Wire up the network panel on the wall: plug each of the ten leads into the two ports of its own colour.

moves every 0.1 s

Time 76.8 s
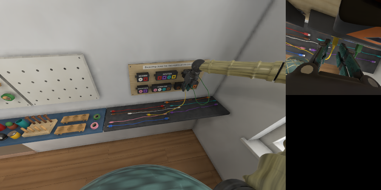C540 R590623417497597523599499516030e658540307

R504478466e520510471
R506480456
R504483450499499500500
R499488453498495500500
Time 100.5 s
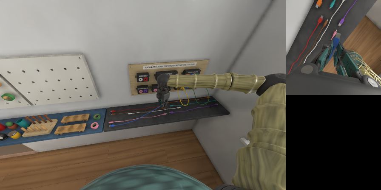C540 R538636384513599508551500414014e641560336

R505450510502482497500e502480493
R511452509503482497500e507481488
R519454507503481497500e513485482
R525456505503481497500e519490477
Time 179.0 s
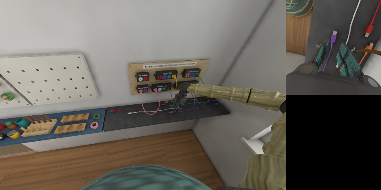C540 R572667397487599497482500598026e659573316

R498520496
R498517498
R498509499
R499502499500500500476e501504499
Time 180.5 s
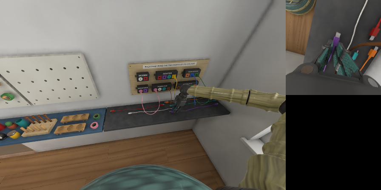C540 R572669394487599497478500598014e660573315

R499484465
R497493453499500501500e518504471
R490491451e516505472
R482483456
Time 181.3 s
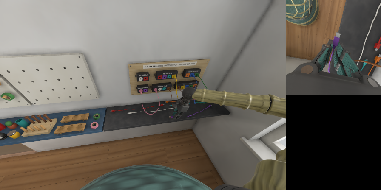C540 R563655369485599499494500600014e668571302

R482481506500520501500
R481480507500519500500
R480478510500519500500e491493516
R478476513500519501500e488493519
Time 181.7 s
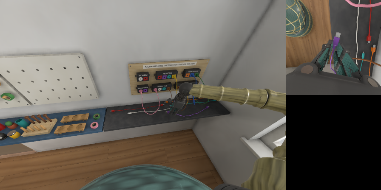C540 R555647372485599503523500597014e664569308

R478477513500519501500
R478477513500519500500
R478477513500519500500
R478480513500519501500
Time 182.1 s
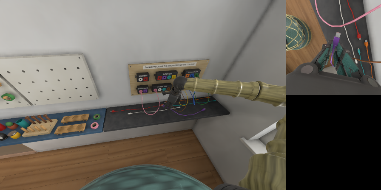C540 R547639377486599507547500588014e658564317

R478482512501519501500e484489519
R479483510501519500500e485490518
R477482510500519500500e482489520
R473481511500519501500e479487522
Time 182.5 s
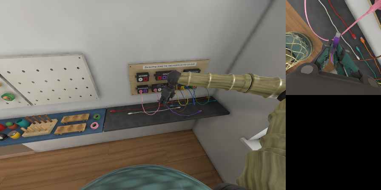C540 R536630383489599512573500569014e650559325

R470483511500519501500e475486524
R467485509501519500500e472485526
R466489507501519500500e472487525
R467493505501519501500
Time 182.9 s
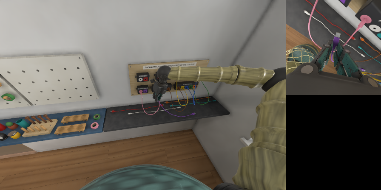C540 R524624386492599515587500549014e639553336

R469496504501519501500
R471497505501519501500
R475499510500515500500e474495519
R480501516500509500500e476500517
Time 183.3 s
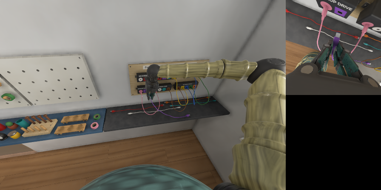C540 R510622390496598518598500520014e626548345

R487502520500504500500e483501512
R493502521e488501508
R497502515
R498501506
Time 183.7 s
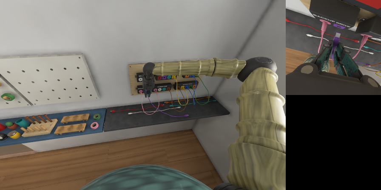C540 R506623398497598518599500516014e620549349

R499500501
hold
hold
R500500500500501500500
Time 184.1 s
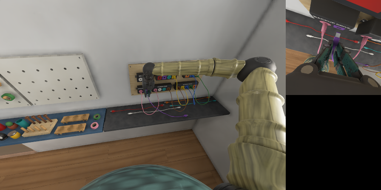C540 R506623398497598518599500516014e620549349

R500500501
R498503504
R497507508
R497509509
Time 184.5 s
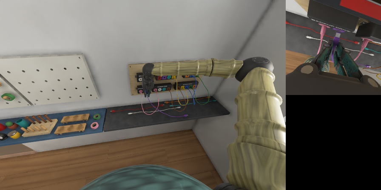C540 R505626401497598518599500516014e619549350

R498507508
R499502506
R499499505
R499499504501501499500
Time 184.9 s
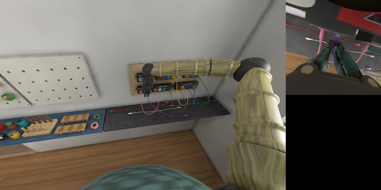C540 R505627403497598517599500516014e618550351

hold
hold
hold
R499498505e500503501
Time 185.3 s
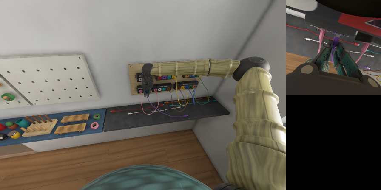C540 R505627403498598518599500515014e617549351

R499498508
R498498511
R498498512
R498500511
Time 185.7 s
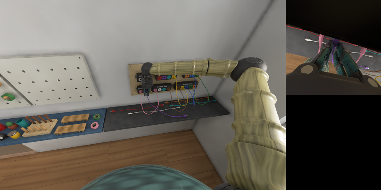C540 R504626405498599516599499515014e615550353

R498502509
hold
R498501508502500501500
hold
hold
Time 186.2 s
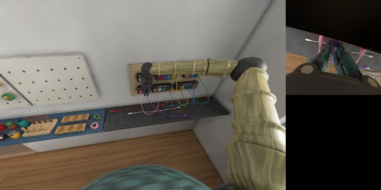C540 R504626405498599516599499515014e615550353

R499501503
R499500499
R499500498
R500499498
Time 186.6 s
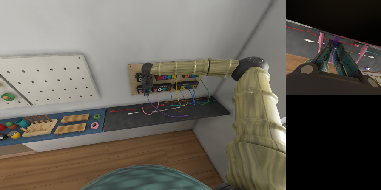C540 R504626404498598518599499515014e616549351

hold
R500499498
R500499499
R499499502
R499499505e498503502
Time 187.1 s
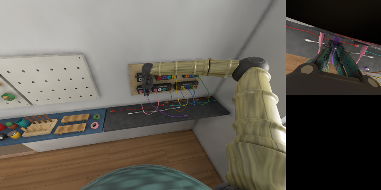C540 R504626405497598518599500515014e616549352

R499500503e500504501
R500500500501500500516
hold
hold
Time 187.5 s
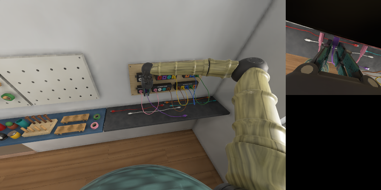C540 R505626405498598518599499515028e616550352

R499499499
hold
hold
hold
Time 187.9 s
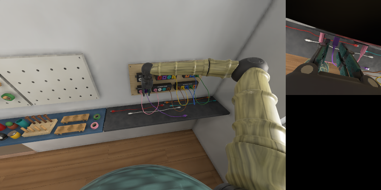C540 R504626405498598518599499515030e616550352

R501495491
R503491481
R506488475e513495491
R509488472500501500500e516496489
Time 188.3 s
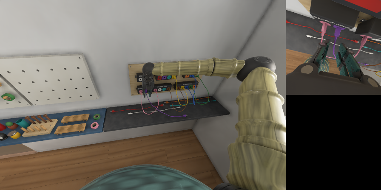C540 R506623397497598519599500515030e620548349

R519493471499507500500e521497485
R529498470498513500500e528500480
R538502470498516501500e533503475
R543504470498518500500e538504471
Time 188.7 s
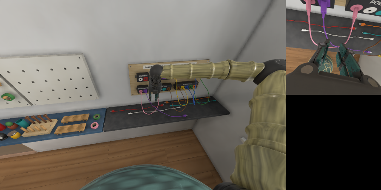C540 R517622385500598518600500500030e632548341

R545505469498519500500e537507469
R544506469498519500500e537509467
R543506470498519500500e535511466
R542507471498519500500e534512465
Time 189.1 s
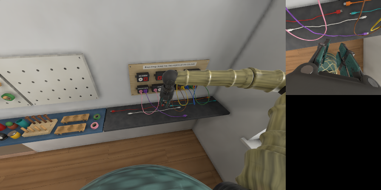C540 R539624371504599515595501468030e648552326

R540510474497519500500e530514467
R537513477497519500500e527514468
R535517480498519500500e524516469
R534520482498519500500e522518470
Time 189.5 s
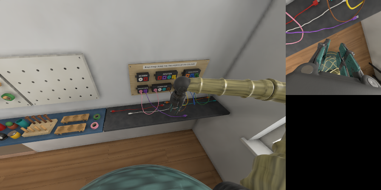C540 R555630361507599511582501443030e660558312

R533527485498518501500e522521469
R532535488498518501500e519522471
R527542493498519501500e515521478
R522545499499519501500
